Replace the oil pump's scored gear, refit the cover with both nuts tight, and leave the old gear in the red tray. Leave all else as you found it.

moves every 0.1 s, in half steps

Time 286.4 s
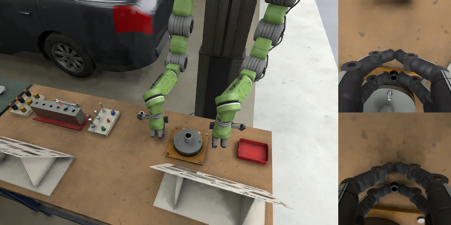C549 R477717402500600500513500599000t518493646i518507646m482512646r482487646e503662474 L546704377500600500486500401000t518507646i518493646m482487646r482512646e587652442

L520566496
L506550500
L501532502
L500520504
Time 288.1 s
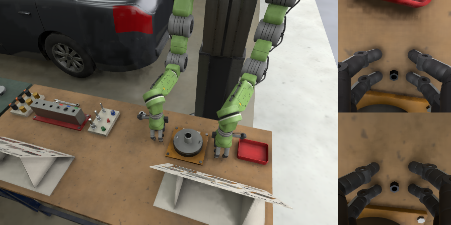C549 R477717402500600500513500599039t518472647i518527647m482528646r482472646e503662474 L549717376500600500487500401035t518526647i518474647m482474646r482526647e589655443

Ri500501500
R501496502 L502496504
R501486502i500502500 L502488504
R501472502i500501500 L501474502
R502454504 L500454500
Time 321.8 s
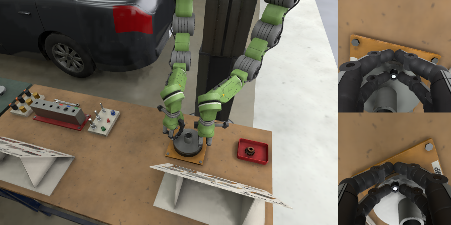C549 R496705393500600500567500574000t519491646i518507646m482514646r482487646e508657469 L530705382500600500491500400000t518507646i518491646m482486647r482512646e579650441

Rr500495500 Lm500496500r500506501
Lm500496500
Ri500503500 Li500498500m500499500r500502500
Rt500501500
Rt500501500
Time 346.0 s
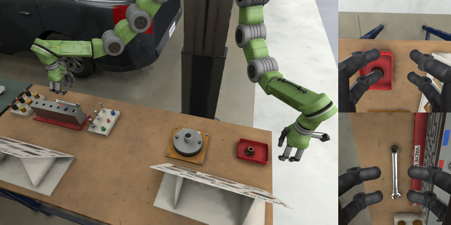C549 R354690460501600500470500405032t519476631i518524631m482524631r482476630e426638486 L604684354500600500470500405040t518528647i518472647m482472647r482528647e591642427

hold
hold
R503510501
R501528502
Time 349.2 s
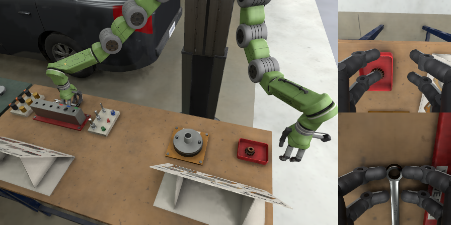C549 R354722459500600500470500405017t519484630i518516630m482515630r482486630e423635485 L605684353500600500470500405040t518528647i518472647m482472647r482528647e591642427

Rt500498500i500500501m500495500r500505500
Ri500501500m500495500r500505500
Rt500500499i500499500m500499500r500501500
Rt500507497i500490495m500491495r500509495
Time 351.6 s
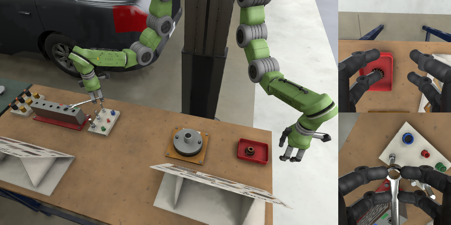C549 R404689438499600500542500409013t519485630i518515630m482511630r482489630e458654485 L605684353500600500470500405040t518528647i518472647m482472647r482528647e591642427

R605500457501452497500
R607500456501454497500
R607500456499454498500 L499498503
R606500458499454498500
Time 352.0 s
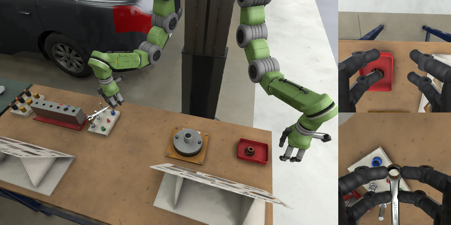C549 R426689428499600500570500429013t519485630i518515630m482511630r482489630e469654486 L605684353500600500470500405040t518528647i518472647m482472647r482528647e591642427

R607500460499454498500
R609500466499452498500
R611498470499452498500
R611498476499452498500
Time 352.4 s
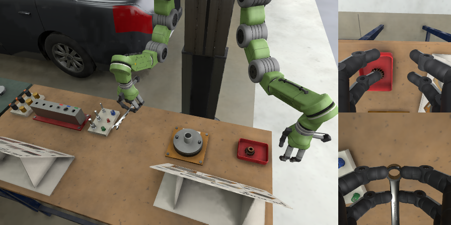C549 R449689421500600500590501456013t519485630i518515630m482511630r482489630e477654487 L605684353500600500470500405040t518528647i518472647m482472647r482528647e591642427

R612498482499452498500
R613500486499452498500
R614498488499452498500
R613498490499452498500
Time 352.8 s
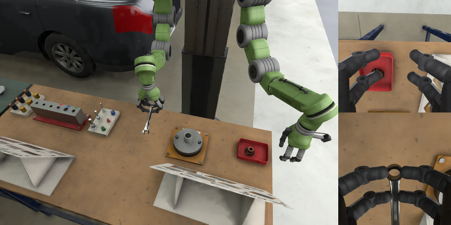C549 R473689418499600500600501490013t519485630i518515630m482511630r482489630e484654489 L605684353500600500470500405040t518528647i518472647m482472647r482528647e591642427

R612500493499450498500
R611500491499450498500
R611500491499452498500
R603510492499456498500t499515489i500476483r500521487
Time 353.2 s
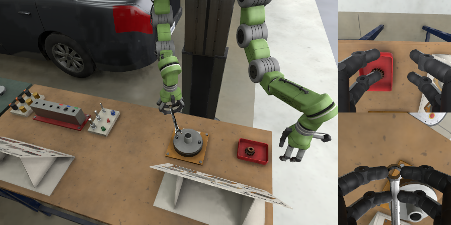C549 R497689416499600500597501525013t519485630i518515630m482511630r482489630e489654488 L605684353500600500470500405040t518528647i518472647m482472647r482528647e591642427

R586522495501464497500
R552530496499478498500
R522532500499490498500
R503520501
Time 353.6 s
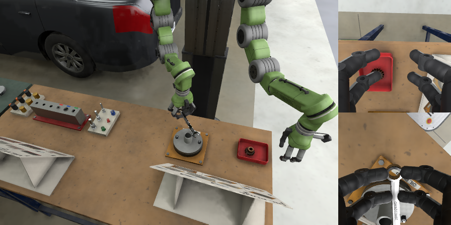C549 R507696415499600501592500539013t518485629i518515630m482511630r482489630e492657486 L605684353500600500470500405040t518528647i518472647m482472647r482528647e591642427

Re497464514
R497498503
hold
hold
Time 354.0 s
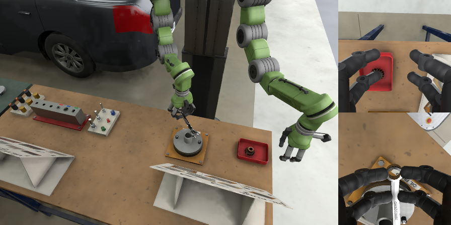C549 R506696415500600501592500539013t518485629i518515630m482511630r482489630e492658486 L605684353500600500470500405040t518528647i518472647m482472647r482528647e591642427

hold
R496500502
hold
hold
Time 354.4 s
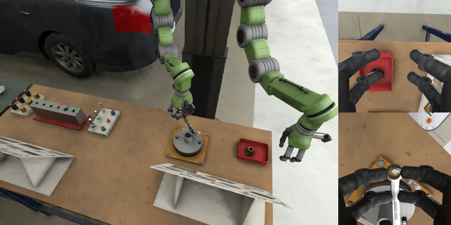C549 R506696414500600501592500539013t518485629i518515630m482511630r482489630e492658486 L605684353500600500470500405040t518528647i518472647m482472647r482528647e591642427

hold
R516506517494508496500
R531516528493516494500
R528532525496514495500
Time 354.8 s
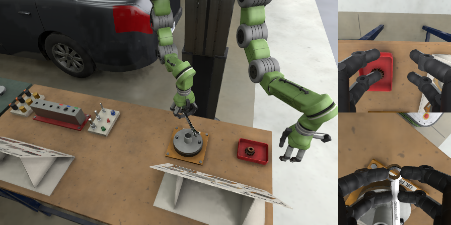C549 R510699418502600498595499532013t518485629i518515630m482511630r482489630e491660490 L605684353500600500470500405040t518528647i518472647m482472647r482528647e591642427

R514542514
R505546507
R501540502
R500528500
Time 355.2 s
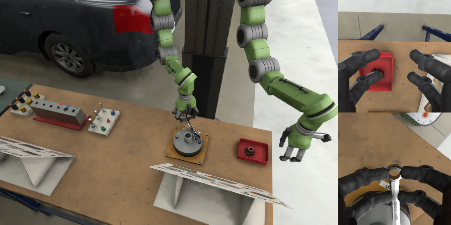C549 R512708418503600498595498531013t518485629i518515630m482511630r482489630e491663492 L605684353500600500470500405040t518528647i518472647m482472647r482528647e591642427

R500518500
R503508497
R504502494
R500498496
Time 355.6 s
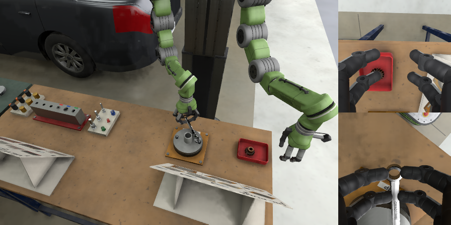C549 R512710417503600498595498531013t518485629i518515630m482511630r482489630e491664492 L605684353500600500470500405040t518528647i518472647m482472647r482528647e591642427

R497498497
R496498495
R494498496498498501500
R489498494498490501500
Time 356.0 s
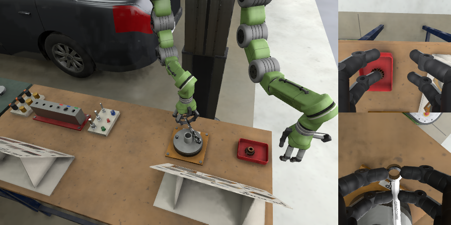C549 R512710416502600497594499533013t517485629i518515630m482511630r482489630e492664491 L605684353500600500470500405040t518528647i518472647m482472647r482528647e591642427

R485498489500484500500
R488498492499488498500
hold
hold
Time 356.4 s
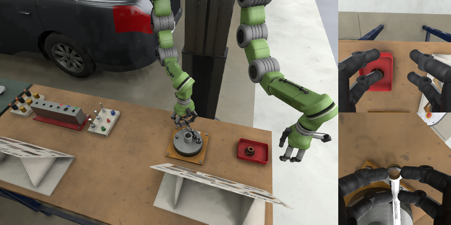C549 R510710414503600498592498540013t517485629i518515630m482511630r482489630e491663490 L605684353500600500470500405040t518528647i518472647m482472647r482528647e591642427

hold
R504498498
R511498495500504500500
R532498504500526500500
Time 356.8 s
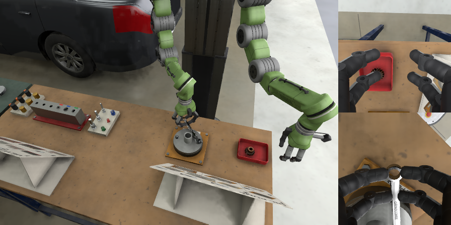C549 R512710414503600498593498537013t517485629i518515630m482511630r482489630e492663489 L605684353500600500470500405040t518528647i518472647m482472647r482528647e591642427

R554498517500548500500
R568498518498560501500
R572498512500562500500
R572498503499562498500t501516488i499476482m499479486r499520487
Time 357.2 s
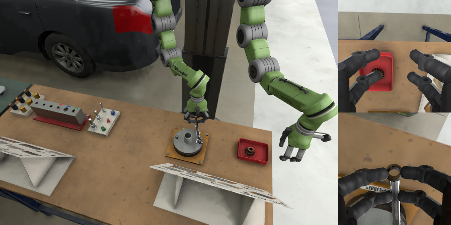C549 R526710416501600497600499495013t517485630i518515630m482511630r482489630e495664488 L605684354500600500470500405040t518528647i518472647m482472647r482528647e591642427

R571498494499562498500
R568498487499562498500
R565498480499562498500
R564496472499562498500
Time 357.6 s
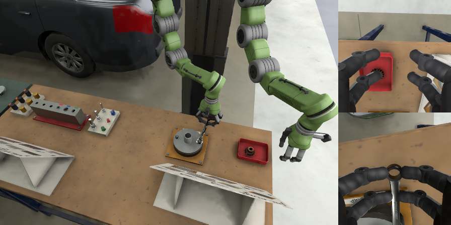C549 R541710413499600496588499452013t518485630i518515630m482511630r482489630e502662482 L605684353500600500470500405040t518528647i518472647m482472647r482528647e591642427

R556496468499558498500
R535496479499538498500
hold
R492498508499494498500
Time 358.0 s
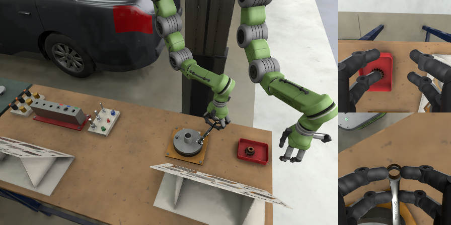C549 R547710409499600497575499434013t518486629i518515630m482511630r482489630e507659476 L605684353500600500470500405040t518528647i518472647m482472647r482528647e591642427

R483498516499484498500
R489498520497488499500
R498498520
R505500522
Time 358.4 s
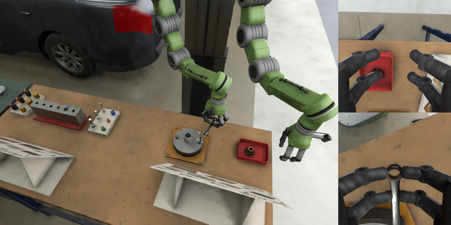C549 R545710412500600496580498440013t518486629i518515630m482511630r482489630e505660479 L605684353500600500470500405040t518528647i518472647m482472647r482528647e591642427

R498500527501494502500
R461500536501464502500
R418498542500432500500
R390498537502418499500
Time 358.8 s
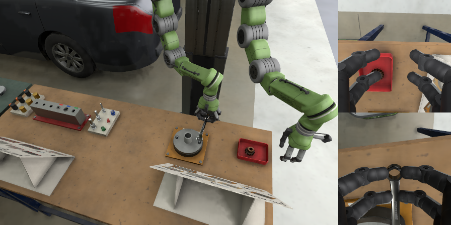C549 R535710419501600496595498469013t518486629i518515630m482511630r482489630e500663487 L605684353500600500470500405040t518528647i518472647m482472647r482528647e591642427

R382498523500414500500
R383500500501412502500
R393500486501416502500
R436500485501448502500
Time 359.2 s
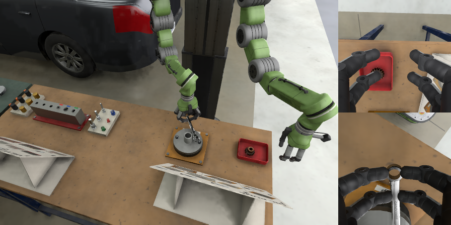C549 R512710419504600498596497527013t518486629i518515630m482511630r482489630e491664493 L605684354500600500470500405040t518528647i518472647m482472647r482528647e591642427

R480500493499480503500
R504498494
R506496493
R500498496
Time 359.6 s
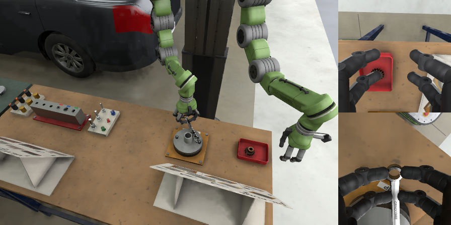C549 R512710417502600498595498531013t518486629i518515630m482511630r482489630e491664492 L605684353500600500470500405040t518528647i518472647m482472647r482528647e591642427

R496498495
R496498495
R494498496500498500500
R488498492500490500500
